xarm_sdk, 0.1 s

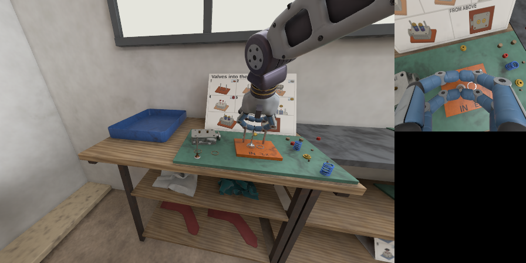R 770 89 99, 55 -12 -83, -22 -98 -1, 0, tips 18 -8 130, 18 5 130, -18 8 131, -18 -8 131. Base. Camera 314 207 261, 90 17 -40, 18 -98 0
arm.set_servo_cartesian([770.3, 89.1, 98.6, -179.4, -34.4, -13.2])
arm.set_gripper_position(0)
arm.move_thumb(18.4, -7.8, 130.1)
arm.move_index(18.4, 5.3, 130.1)
arm.move_middle(-18.4, 7.8, 131.4)
arm.move_ring(-18.4, -7.7, 131.4)
base.move(0.0, 0.0, 0.0)

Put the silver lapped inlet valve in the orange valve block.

arm.set_servo_cartesian([770.2, 89.1, 96.6, -179.4, -34.4, -13.2])
arm.move_thumb(18.4, -6.8, 129.4)
arm.move_index(18.4, 3.3, 128.7)
arm.move_middle(-18.4, 3.7, 128.8)
arm.move_ring(-18.4, -3.7, 128.9)
base.move(0.1, 0.0, 0.0)
